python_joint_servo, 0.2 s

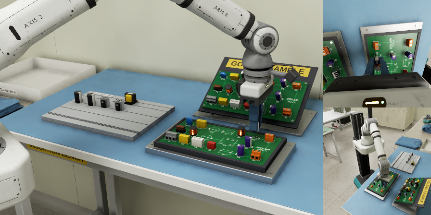R joints 18 57 69 0 55 48, 703 -213 70, -1 0 -100, -91 -41 1, 15. Torso joints 569. Base. Camera -53 -915 553, 51 76 -39, 82 -57 -5
arm.servo_j([0.319, 0.992, 1.196, -0.001, 0.963, 0.834])
arm.gripper.move(0.015)
torso.move(0.569)
base.move(0.000, 0.000, 0.000)

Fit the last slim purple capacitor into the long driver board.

arm.servo_j([0.319, 1.006, 1.197, -0.001, 0.947, 0.834])
arm.gripper.move(0.000)
